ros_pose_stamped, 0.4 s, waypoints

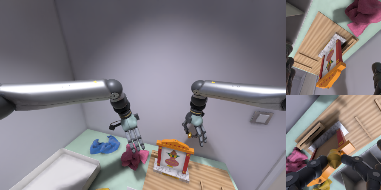R 568 -366 343, -2 4 -100, -89 -46 0, 19, tips 0 -17 144, 23 78 145, 0 19 146, -23 80 145. L 549 -29 385, 3 -29 -96, 100 9 1, 126, tips 0 76 145, 23 -74 147, 0 -74 147, -23 -74 147. Base. Camera 148 -15 782, 92 -12 -36, -13 -99 0
right_pose: {position: {x: 0.5676, y: -0.3663, z: 0.3430}, orientation: {x: -0.853, y: 0.521, z: 0.017, w: 0.013}}
right_gripper: {position: 0.0186}
right_thumb: {thumb_x: 0.0000, thumb_y: -0.0174, thumb_z: 0.1438}
right_index: {index_x: 0.0230, index_y: 0.0777, index_z: 0.1448}
right_middle: {middle_x: 0.0000, middle_y: 0.0189, middle_z: 0.1458}
right_ring: {ring_x: -0.0230, ring_y: 0.0798, ring_z: 0.1446}
left_pose: {position: {x: 0.5489, y: -0.0293, z: 0.3850}, orientation: {x: 0.668, y: 0.730, z: -0.097, w: 0.110}}
left_gripper: {position: 0.1261}
left_thumb: {thumb_x: 0.0000, thumb_y: 0.0757, thumb_z: 0.1449}
left_index: {index_x: 0.0230, index_y: -0.0740, index_z: 0.1466}
left_middle: {middle_x: 0.0000, middle_y: -0.0740, middle_z: 0.1466}
left_ring: {ring_x: -0.0230, ring_y: -0.0740, ring_z: 0.1466}
base: {forward: 0.0000, left: 0.0000, turn_left: 0.000}

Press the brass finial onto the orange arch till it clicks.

right_pose: {position: {x: 0.5667, y: -0.2882, z: 0.3604}, orientation: {x: -0.853, y: 0.521, z: 0.020, w: 0.011}}
right_gripper: {position: 0.0037}
right_thumb: {thumb_x: 0.0000, thumb_y: 0.0092, thumb_z: 0.1297}
right_middle: {middle_x: 0.0000, middle_y: -0.0231, middle_z: 0.1209}
right_ring: {ring_x: -0.0230, ring_y: 0.0794, ring_z: 0.1448}
left_pose: {position: {x: 0.5495, y: -0.0285, z: 0.3849}, orientation: {x: 0.667, y: 0.730, z: -0.097, w: 0.110}}
base: {forward: 0.0000, left: -0.0001, turn_left: 0.000}
